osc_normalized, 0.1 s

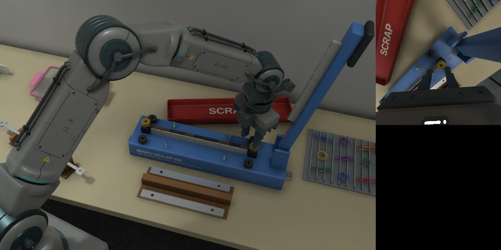R 559 -310 125, 0 -1 -100, -47 -88 0, 34. Base. Camera -138 -466 951, 60 29 -75, 45 -89 2

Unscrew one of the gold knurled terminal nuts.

[0.004, -0.018, -0.019, 0.000, 0.000, 0.000, 0.39, 0.000, 0.000, 0.000]
